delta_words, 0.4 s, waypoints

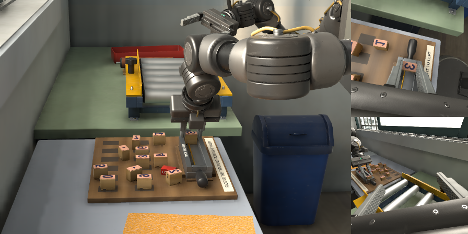R 75 292 1610, -71 13 -70, -70 -30 65, 110. L 47 464 1213, -5 81 59, 100 0 9, 29. Base. Camera 512, 1 33 94, 100 -2 0

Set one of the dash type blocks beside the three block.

R right 0 L up 2 tipaway 0 open 15
